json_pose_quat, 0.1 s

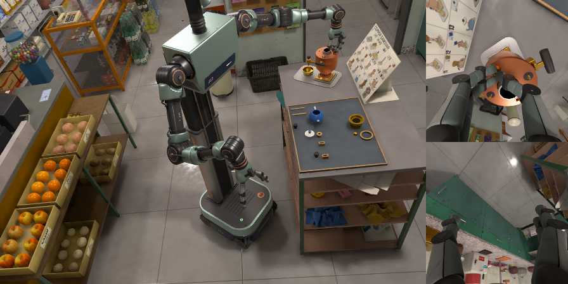R 519 -353 1142, 29 0 -96, 0 100 0, 126, tips 0 -75 146, 12 74 147, -12 74 147. L 328 775 1083, 1 1 -100, -53 -85 -2, 0, tips 0 6 145, 12 -8 146, -12 -8 147. Base. Camera 1062 -950 2268, -54 46 -70, 76 62 -19
{"right": {"position": [0.519, -0.353, 1.142], "rotation": [0.149, 0.000, 0.989, 0.002], "gripper": 0.126, "thumb": [0.000, -0.075, 0.146], "index": [0.012, 0.074, 0.147], "middle": [-0.012, 0.074, 0.147]}, "left": {"position": [0.328, 0.775, 1.083], "rotation": [0.008, -0.961, 0.276, -0.005], "gripper": 0.000, "thumb": [0.000, 0.006, 0.145], "index": [0.012, -0.008, 0.146], "middle": [-0.012, -0.008, 0.147]}, "base": [0.000, 0.000, 0.000]}

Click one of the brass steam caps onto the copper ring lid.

{"right": {"position": [0.520, -0.350, 1.143], "rotation": [0.149, 0.000, 0.989, 0.001]}, "left": {"position": [0.326, 0.775, 1.074], "rotation": [0.000, -0.961, 0.275, -0.001], "thumb": [0.000, 0.002, 0.144], "index": [0.012, -0.003, 0.145], "middle": [-0.012, -0.002, 0.144]}}
